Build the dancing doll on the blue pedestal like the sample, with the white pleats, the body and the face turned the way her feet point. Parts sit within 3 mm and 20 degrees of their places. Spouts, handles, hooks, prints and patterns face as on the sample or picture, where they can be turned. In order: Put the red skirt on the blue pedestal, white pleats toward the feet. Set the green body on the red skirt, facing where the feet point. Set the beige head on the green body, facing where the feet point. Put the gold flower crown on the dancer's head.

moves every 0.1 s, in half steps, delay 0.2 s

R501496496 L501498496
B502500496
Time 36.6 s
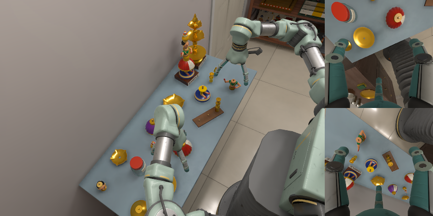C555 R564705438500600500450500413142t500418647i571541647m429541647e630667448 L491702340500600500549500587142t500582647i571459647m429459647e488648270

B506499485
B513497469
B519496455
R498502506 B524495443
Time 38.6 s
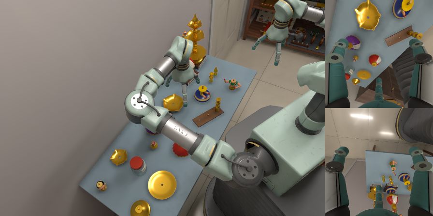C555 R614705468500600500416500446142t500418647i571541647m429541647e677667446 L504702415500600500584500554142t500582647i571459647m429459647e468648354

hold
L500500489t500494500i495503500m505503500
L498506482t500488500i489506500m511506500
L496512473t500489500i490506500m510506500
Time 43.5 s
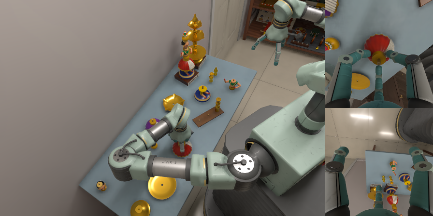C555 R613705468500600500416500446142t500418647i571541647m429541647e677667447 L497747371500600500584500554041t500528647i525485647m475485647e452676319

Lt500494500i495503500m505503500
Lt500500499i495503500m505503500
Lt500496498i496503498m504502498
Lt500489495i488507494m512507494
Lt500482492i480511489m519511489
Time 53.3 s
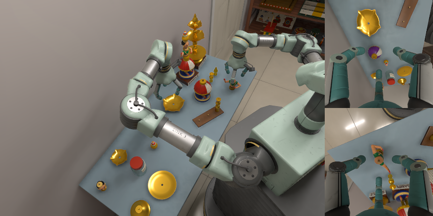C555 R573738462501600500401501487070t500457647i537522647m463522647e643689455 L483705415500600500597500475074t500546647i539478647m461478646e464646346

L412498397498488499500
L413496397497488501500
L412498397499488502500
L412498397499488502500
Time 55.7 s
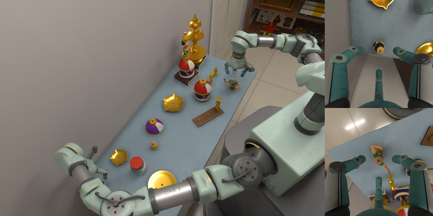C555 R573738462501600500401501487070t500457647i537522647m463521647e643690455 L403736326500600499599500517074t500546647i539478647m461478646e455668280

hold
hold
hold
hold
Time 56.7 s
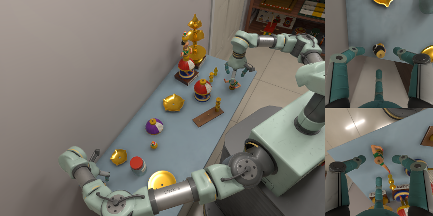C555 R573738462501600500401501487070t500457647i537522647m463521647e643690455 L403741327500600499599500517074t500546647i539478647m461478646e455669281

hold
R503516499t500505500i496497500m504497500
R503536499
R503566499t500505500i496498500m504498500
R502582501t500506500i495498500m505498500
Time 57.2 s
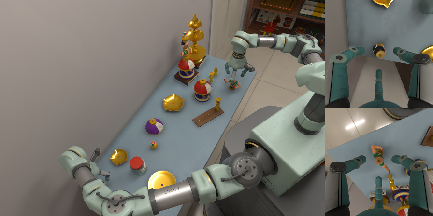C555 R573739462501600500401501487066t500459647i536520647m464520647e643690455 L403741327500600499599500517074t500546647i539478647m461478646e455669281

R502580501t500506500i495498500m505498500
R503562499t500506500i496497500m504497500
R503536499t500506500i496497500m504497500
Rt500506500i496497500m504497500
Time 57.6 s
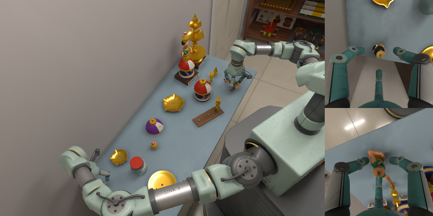C555 R573753462501600500401501487053t500467647i530518647m470518647e643698454 L403741327500600499599500517074t500546647i539478647m461478646e455669281

Rt500506500i496498500m505498500
R503498499t500506500i495498500m505498500
Rt500506500i495498500m505498500
Rt500506500i496497500m504497500
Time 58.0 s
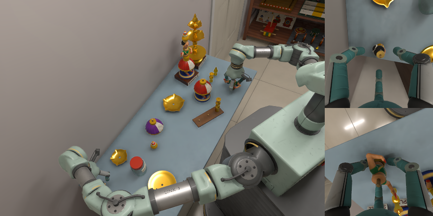C555 R573756462501600500401501487041t500474647i526515647m475515647e643700453 L403741327500600499599500517074t500546647i539478647m461478646e455669281

Rt500506500i496497500m504497500
Rt500506500i496497500m504497500
Rt500506500i495498500m505497500
Rt500506500i495498500m505497500
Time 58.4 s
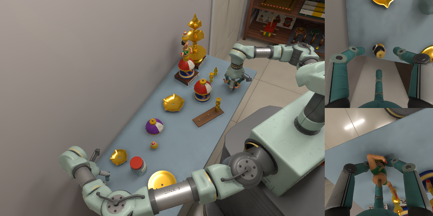C555 R573756462501600500401501487028t500482647i521512647m480512647e643700453 L403741327500600499599500517074t500546647i539478647m461478646e455669281

Rt500501500i498499500m501500500
Rt500505497i495496497m506497497
Rt500509495i489493494m511494494
Rt500512494i486492492m515491492
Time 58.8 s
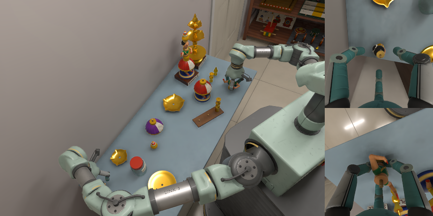C555 R573756462501600500401501487022t500485648i518511647m482511647e643700453 L403741327500600499599500517074t500546647i539478647m461478646e455669281

Rm514492493
Rt500510495
hold
R503496499
R503484499
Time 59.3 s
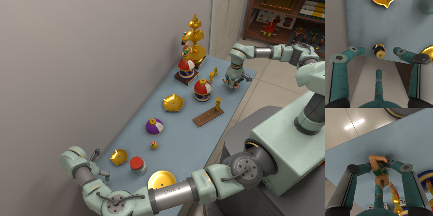C555 R573756462501600500401501487019t500486646i517510646m483510646e643700453 L403741327500600499599500517074t500546647i539478647m461478646e455669281

R502468501500498500500
R502444501500490500500
R500424500500480500500
R498412499500470500500
R494412498500460500500
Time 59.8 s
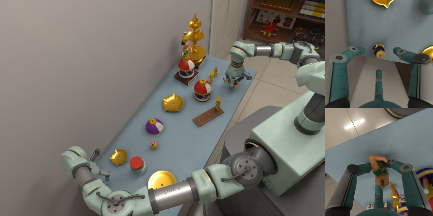C555 R573752462501600500401501486019t500486646i517510646m483510646e643698453 L403741327500600499599500517074t500546647i539478647m461478646e455669281

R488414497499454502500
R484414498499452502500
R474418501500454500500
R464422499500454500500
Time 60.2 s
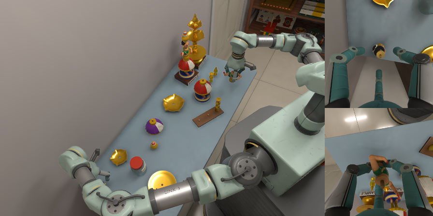C555 R572737462500600500406500465019t500486646i517510646m483510646e642687456 L403741327500600499599500517074t500546647i539478647m461478646e455669281

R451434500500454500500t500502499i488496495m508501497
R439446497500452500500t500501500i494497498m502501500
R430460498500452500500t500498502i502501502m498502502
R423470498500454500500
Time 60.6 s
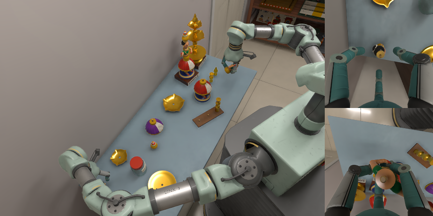C555 R566724462500600500420500440001t500494643i509505642m492504642e635676457 L403741327500600499599500517074t500546647i539478647m461478646e455669281

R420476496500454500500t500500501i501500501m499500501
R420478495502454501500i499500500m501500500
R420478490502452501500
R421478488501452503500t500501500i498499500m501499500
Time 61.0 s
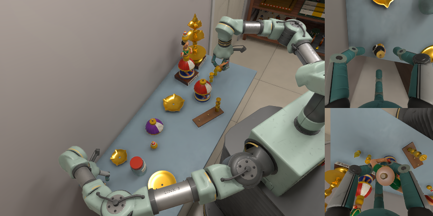C555 R552718462501600500440500420005t500492645i511506644m490506644e622670457 L403741327500600499599500517074t500546647i539478647m461478646e455669281

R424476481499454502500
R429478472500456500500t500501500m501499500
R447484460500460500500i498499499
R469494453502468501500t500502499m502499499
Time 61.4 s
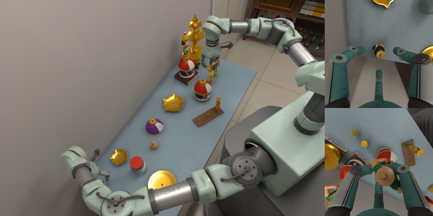C555 R538715460500600500466500406003t500493645i510506644m491505644e608665453 L403741327500600499599500517074t500546647i539478647m461478646e455669280

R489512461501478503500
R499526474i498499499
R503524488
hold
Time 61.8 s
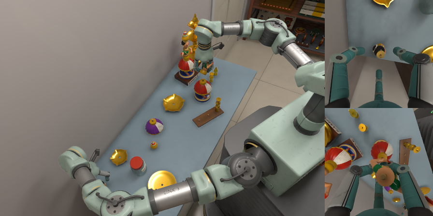C555 R530714453500600501486501401002t500494645i510506644m491505644e601663451 L403741327500600499599500517074t500546647i539478647m461478646e455669280

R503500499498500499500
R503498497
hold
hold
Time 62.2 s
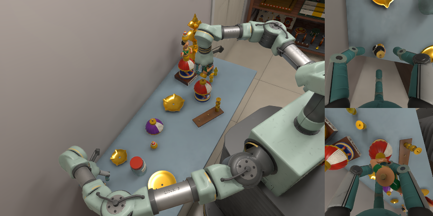C555 R530717452500600500488500401002t500494645i510506644m491505644e601665451 L403741327500600499599500517074t500546647i539478647m461478646e455669280

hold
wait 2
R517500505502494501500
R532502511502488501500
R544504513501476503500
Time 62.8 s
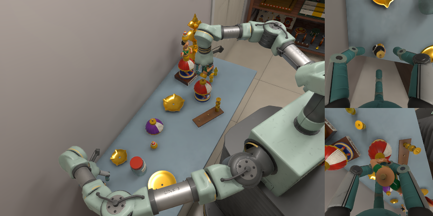C555 R530717452500600500488500401002t500494645i510506644m491505644e601665451 L403741327500600499599500517074t500546647i539478647m461478646e455669280

R548504515500468504500
R546504514502460507500
R546504514503458508500
R545504511505458510500
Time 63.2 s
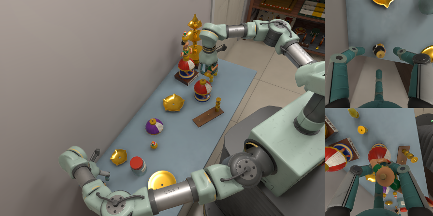C555 R536718454499600501500501400002t500494645i510506644m491505644e608666453 L403741327500600499599500517074t500546647i539478647m461478646e455669280

R545504511505458510500
R542506512506458511500e556518511
R542508512508458512500
R542512512508458512500
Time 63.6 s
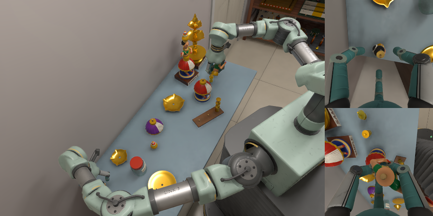C555 R543719456493600502525504403002t500494645i510506644m491505644e618667456 L403741327500600499599500517074t500546647i539478647m461478646e455669280

R542512512508458512500
R541514512510458513500
R541516512512458513500
R539520511512458513500
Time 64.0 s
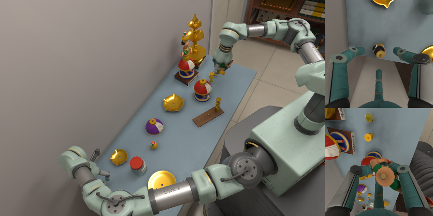C555 R550721458485599504548511413002t500494645i510506644m491505644e629670457 L403741327500600499599500517074t500546647i539478647m461478646e455669281

R539522509514458514500
R535526509514458514500
R535528509516460515500
R531530508516460515500
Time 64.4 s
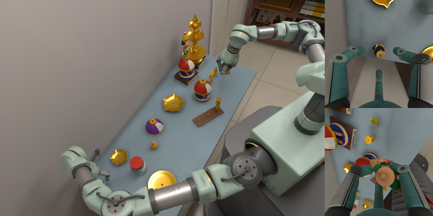C555 R556725460476597506567521429002t500494645i510506644m491505644e641674457 L403741327500600499599500517074t500546647i539478647m461478646e455669281

R529532507518460514500
R528534506520460514500
R526536506520462514500
R524536505522462515500
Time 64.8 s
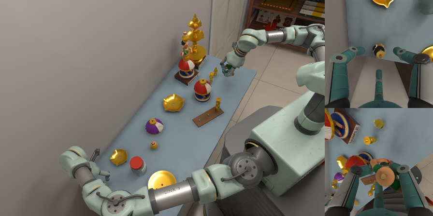C555 R561730462466594509580533450002t500494644i510506644m491505644e652679455 L403741327500600499599500517074t500546647i539478647m461478646e455669281

R520536504522462515500
R518538503524462516500
R514540501526462517500
R514542501526464515500
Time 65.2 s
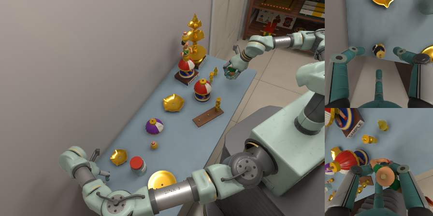C555 R565737463456589511585546475002t500494644i510506644m491505644e661684453 L403741327500600499599500517074t500546647i539478647m461478646e455669281

R513542501528464515500
R511542500528466515500
R508542501530466516500
R507544498529470514500
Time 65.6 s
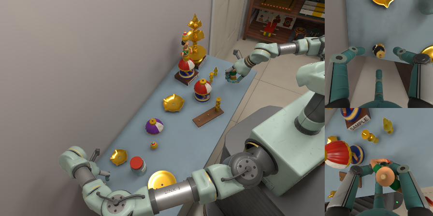C555 R566744464445583514584555502002t500494644i509506644m491505644e669689449 L403741327500600499599500517074t500546647i539478647m461478646e455669281

R506546500525476512500
R505538498516484508500
R503530499
R502520501504496501500
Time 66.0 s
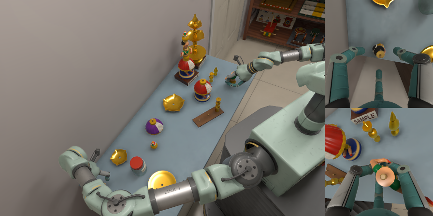C555 R567752464436575516576559527002t500494644i509506644m491505644e674694446 L403741327500600499599500517074t500546647i539478647m461478646e455669281

R500516500
R501510498
hold
R503500499
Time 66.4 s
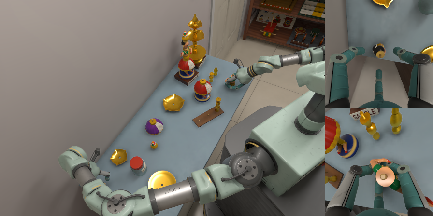C555 R567757464434573517574559533002t500494644i509506644m491505644e674696445 L403741327500600499599500517074t500546647i539478647m461478646e455669281

hold
hold
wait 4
R505496498494494500500t500498500i501500500m499501500
R508496497489486502500t500484503i511506502m488507503
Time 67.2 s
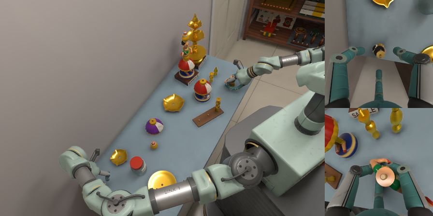C555 R567758464434573517574559533002t500494644i509506644m491505644e674697445 L403741327500600499599500517074t500546647i539478647m461478646e455669281

R510494497485484500500t500472503i523513503m476514503
R507492498484486502500t500472502i525515502m474515502
R508494497485490500500t500478500i522513500m479513501
R506498496489492502500i515509498m481513501e493488506
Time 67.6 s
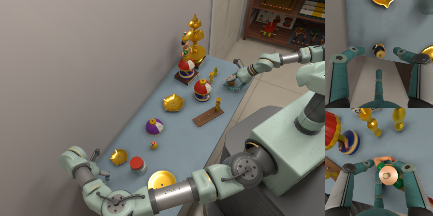C555 R568757464433574507571562534036t500473648i524514647m479511646e674695445 L403741327500600499599500517074t500546647i539478647m461478646e455669281

R507500494489494500500t500495499i510505498m483512500
R506500496491496501500m484512501
R505502493491496501500i502501500m485512501
R505502493493494502500i499499500m487512501
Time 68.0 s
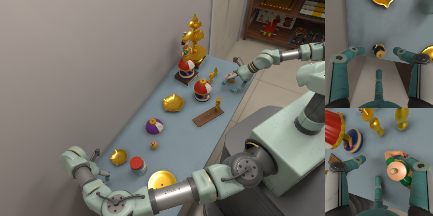C555 R568756463432573499569565533071t500457647i543525646m466517645e674692446 L403741327500600499599500517074t500546647i539478647m461478646e455669281

R505502493493494502500i498498500m488512501
R506502491494494500500i497498501
R506502491494496500500i496497501m490511502
R506500491494496500500i496497501m491511502
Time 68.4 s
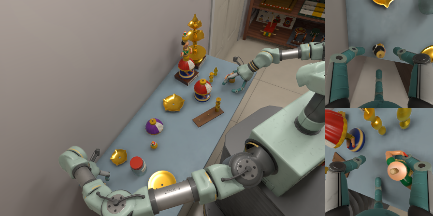C555 R568755463431572493567567532074t500457647i543525645m461521645e674692446 L403741327500600499599500517074t500546647i539478647m461478646e455669281

R505500493493494502500i496497501
R507502494493494502500i497498500
R507502494493494502500m494508501
R507502494493494502500i498499500m495507501
